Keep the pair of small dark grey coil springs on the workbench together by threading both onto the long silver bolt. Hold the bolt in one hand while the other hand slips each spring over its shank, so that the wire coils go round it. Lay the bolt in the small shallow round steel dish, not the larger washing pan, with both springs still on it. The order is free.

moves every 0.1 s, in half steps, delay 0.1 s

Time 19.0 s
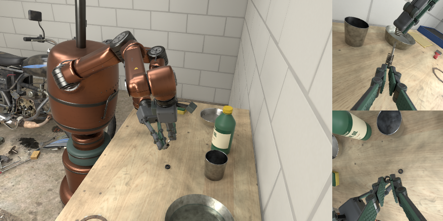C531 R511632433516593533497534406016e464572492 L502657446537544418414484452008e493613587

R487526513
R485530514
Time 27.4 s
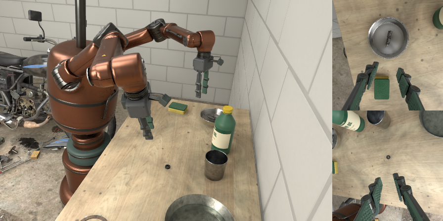C531 R491619418516593533497534406031e451563481 L551638533504600496439500420050e494580606

hold
hold
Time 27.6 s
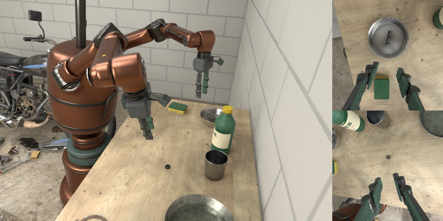C531 R491619418516593533497534406031e451563481 L551638533504600496439500420050e494580606

hold
hold
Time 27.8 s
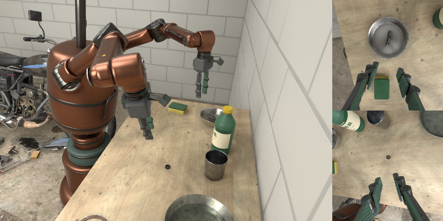C531 R491619418516593533497534406031e451563481 L551638533504600496439500420050e494580606

hold
hold
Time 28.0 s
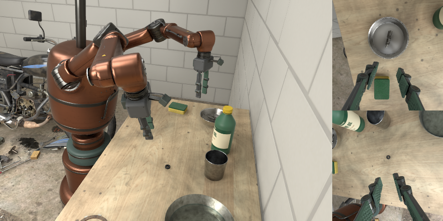C531 R491619418516593533497534406031e451563481 L551638533504600496439500420050e494580606

done
